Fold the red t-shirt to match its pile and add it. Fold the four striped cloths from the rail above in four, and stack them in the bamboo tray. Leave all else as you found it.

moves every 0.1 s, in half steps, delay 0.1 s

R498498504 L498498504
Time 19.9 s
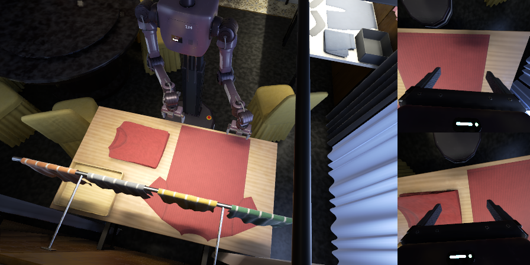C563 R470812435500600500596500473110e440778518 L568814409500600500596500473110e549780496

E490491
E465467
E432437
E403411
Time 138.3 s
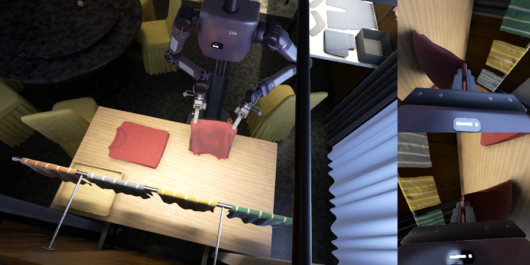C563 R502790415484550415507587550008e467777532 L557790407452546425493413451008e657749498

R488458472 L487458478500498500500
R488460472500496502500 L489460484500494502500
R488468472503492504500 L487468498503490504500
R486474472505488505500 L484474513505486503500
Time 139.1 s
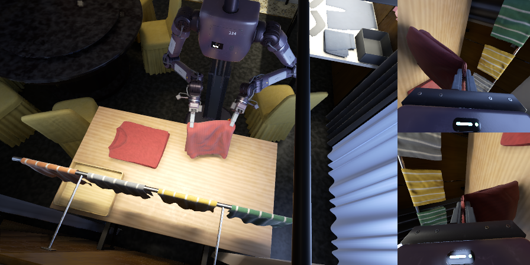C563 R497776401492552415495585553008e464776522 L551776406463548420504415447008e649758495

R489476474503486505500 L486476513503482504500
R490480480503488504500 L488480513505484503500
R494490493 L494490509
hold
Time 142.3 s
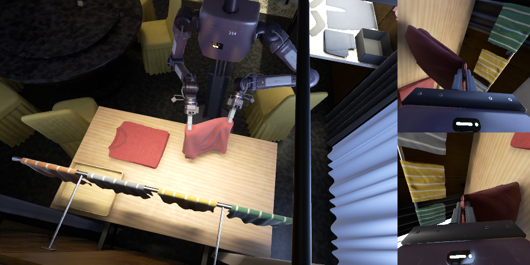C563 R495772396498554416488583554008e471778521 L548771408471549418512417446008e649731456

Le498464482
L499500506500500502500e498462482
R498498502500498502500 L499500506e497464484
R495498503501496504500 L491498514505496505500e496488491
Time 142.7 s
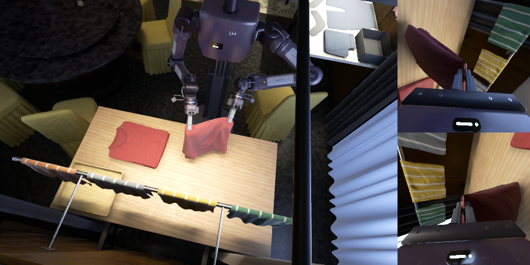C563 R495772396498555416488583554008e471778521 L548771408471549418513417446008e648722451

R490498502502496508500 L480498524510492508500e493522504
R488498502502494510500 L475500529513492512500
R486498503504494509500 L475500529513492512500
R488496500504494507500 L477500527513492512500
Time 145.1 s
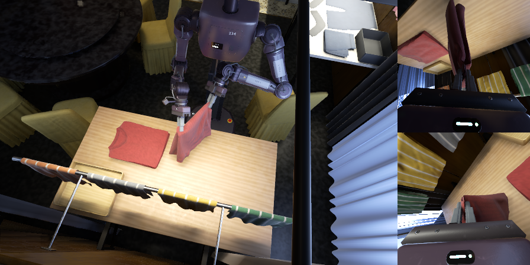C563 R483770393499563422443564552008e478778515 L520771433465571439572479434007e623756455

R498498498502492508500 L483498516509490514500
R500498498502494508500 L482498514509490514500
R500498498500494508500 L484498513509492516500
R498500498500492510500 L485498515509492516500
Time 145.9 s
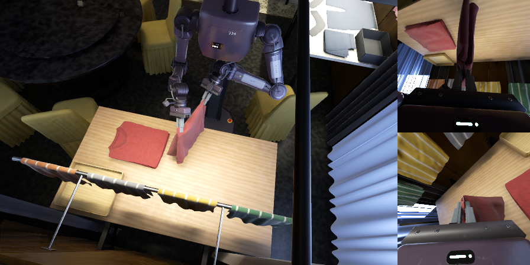C563 R483770392501565424429554546008e478778512 L512771437458570442584506446007e617759456

R502498500503488516500 L478498515505486513500
R502498502503486514500 L479498517505486513500
R502498500503486514500 L479498517507486513500
R504498499505488515500 L479498517507486513500
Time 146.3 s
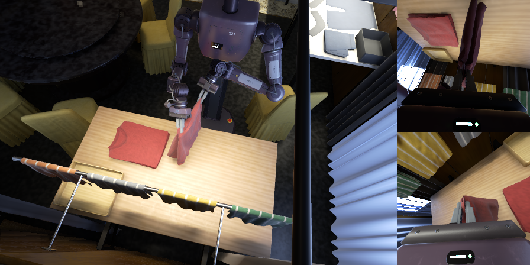C563 R483770391501567426419544539008e478777509 L507771440457568441588517456007e612754449

R504498499505488515500 L480496514505486515500
R502498500502492510500 L488498511502490510500
L497498507501496504500
hold
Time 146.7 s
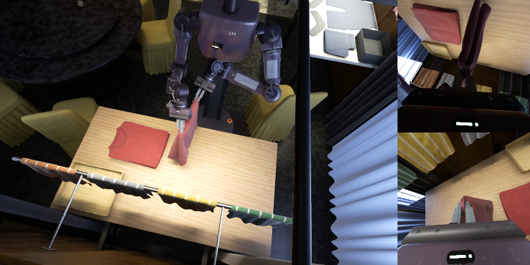C563 R483770390500569428413536535007e478776506 L503771442457567439590525464007e606749444

hold
L503498504
hold
hold
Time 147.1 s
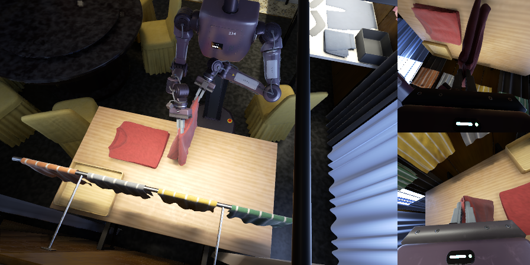C563 R483770390500569428413536535007e478776506 L503771442457567440590526464007e606750444

hold
hold
hold
hold
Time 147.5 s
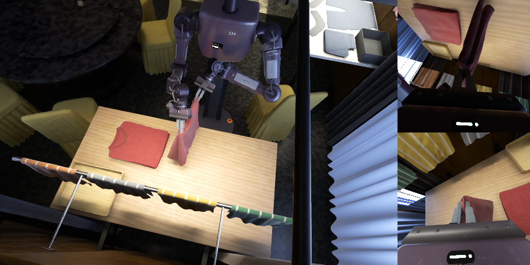C563 R483770390500569428413536535007e478776506 L503771442457567440590526464007e606750444

hold
hold
hold
hold
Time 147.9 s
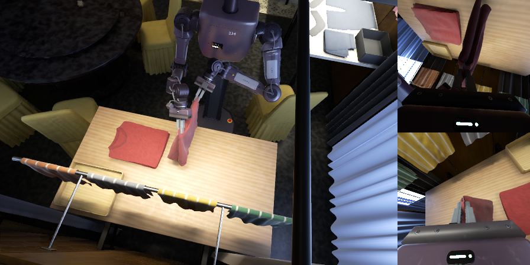C563 R483770390500569428413536535007e478776506 L503771442457567440590526464007e606750444

hold
hold
hold
hold
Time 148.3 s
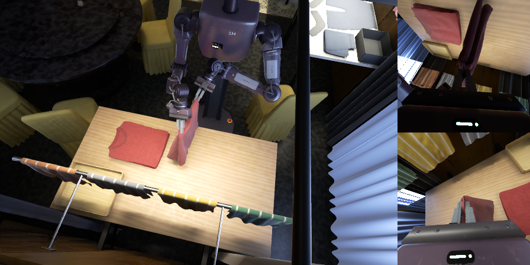C563 R483770390500569428413536535007e478776506 L503771442457567440590526464007e606750444

hold
hold
hold
hold
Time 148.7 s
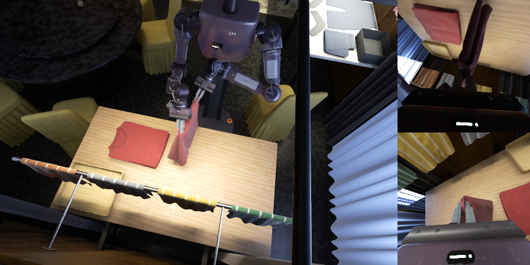C563 R483770390500569428413536535007e478776506 L503771442457567440590526464007e606750444

hold
hold
hold
hold
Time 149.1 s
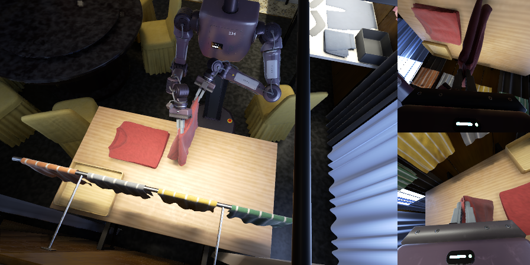C563 R483770390500569428413536535007e478776506 L503771442457567440590526464007e606750444

hold
B500499500
B500495501
B500490502
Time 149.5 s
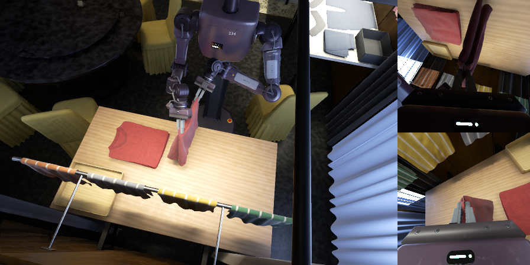C563 R483770390500569428413536535007e478776506 L503771442457567440590526464007e605750444

B501485502
B501479503
B501473504
B501468504
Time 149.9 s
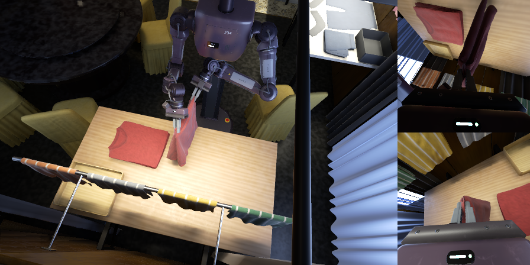C563 R477770391500569428413536534007e472776506 L497771442457567439590526465007e600750446

B501464505
B502460506
B502456507
B502452507
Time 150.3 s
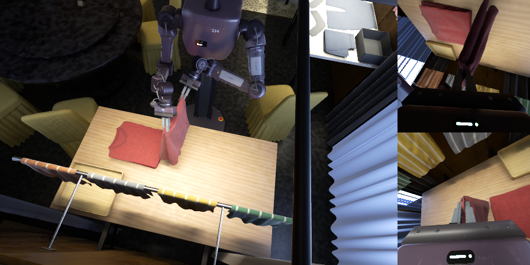C563 R463770393502569428413536532007e457776508 L481771444458567438591526466007e585750449

B502449507
B502446508
B502442509
B502440509
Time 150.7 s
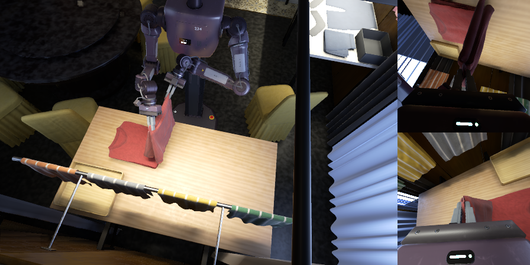C563 R443770394503569428412536530007e435776509 L460771446460567437591526469007e565750454

B503439509
R500498502 B503438509
B503437509
B502437509
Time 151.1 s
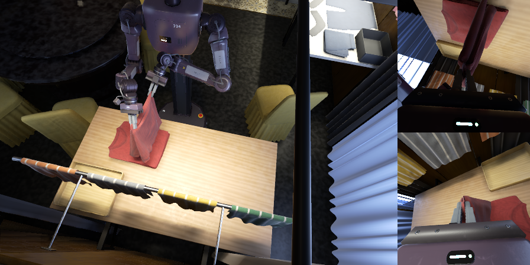C563 R419770396506569428411536528007e408776510 L435771448461567436592526471007e540750458

B503437509
B503438509
B503439509
B502441509
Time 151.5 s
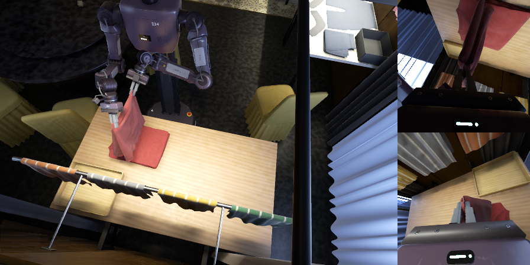C563 R395770396508569428410536525007e381776510 L409771450463567435593526474007e514750463

B502443509
B502445508
B502448507
B502452507
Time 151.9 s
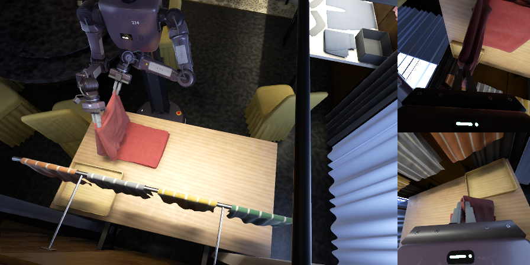C563 R373770397510569429410536523007e356776510 L386771450465567434594526476007e490750466

B502456507
B502460506
B501464505
B501469505
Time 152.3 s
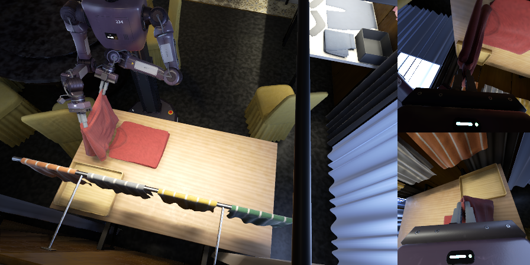C563 R357770396511569429409536521007e336776509 L369771450466567434594526478007e472750468

B501474504
B501479503
B500484502
R504498502 B500490501
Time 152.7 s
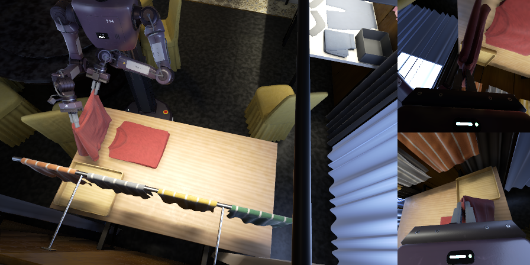C563 R347770396512569429409536520007e325776509 L359771450467567433594526479007e461750469

B500496501
hold
hold
hold
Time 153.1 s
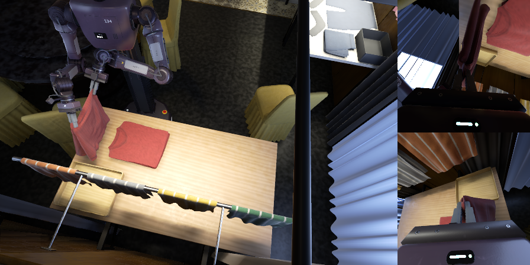C563 R346770396512569429409536520007e322776509 L358771450467567433594526480007e458750469

hold
hold
hold
hold
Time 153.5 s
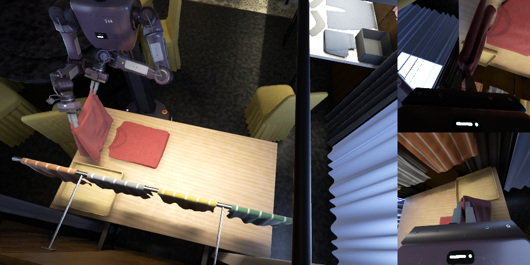C563 R346770396512569429409536520007e322776509 L358771450467567433594526480007e458750469

hold
hold
hold
hold
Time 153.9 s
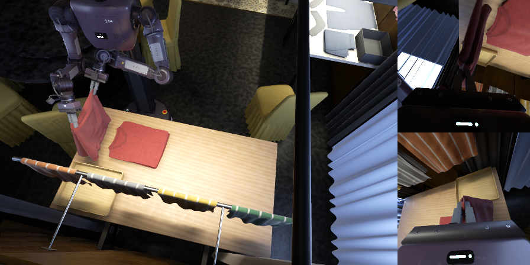C563 R346770396512569429409536520007e322776509 L358771450467567433594526480007e458750469

hold
hold
hold
hold
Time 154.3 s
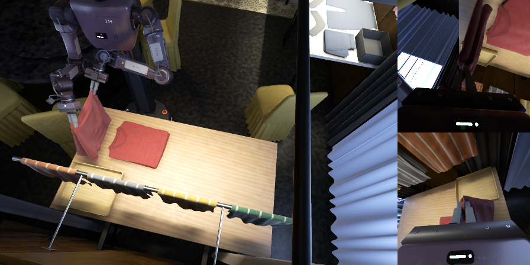C563 R346770396512569429409536520007e322776509 L358771450467567433594526480007e458750469

hold
hold
hold
hold
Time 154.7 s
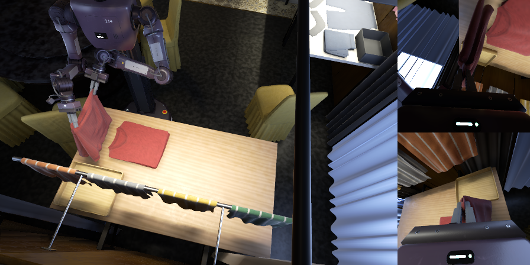C563 R346770396512569429409536520007e322776509 L358771450467567433594526480007e458750469

hold
hold
hold
hold
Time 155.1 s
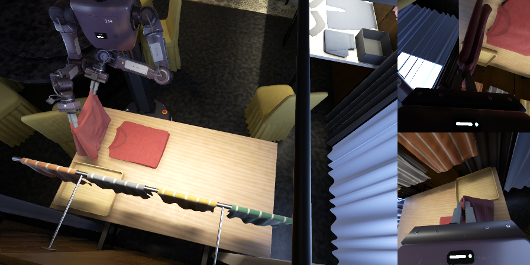C563 R346770396512569429409536520007e322776509 L358771450467567433594526480007e458750469

hold
Re486496488
Re471490479
R500498502e463486475
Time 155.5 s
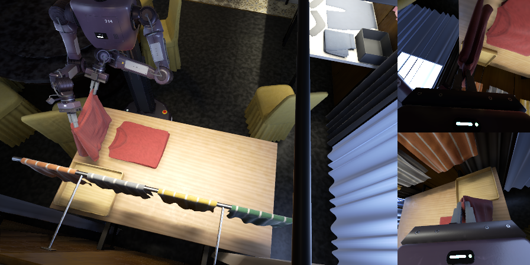C563 R347770396512569429409536520007e321776508 L358771450467567433594526480007e458750469

Re459484473
Re455482473
Re451478472
Re447472472 L502498504
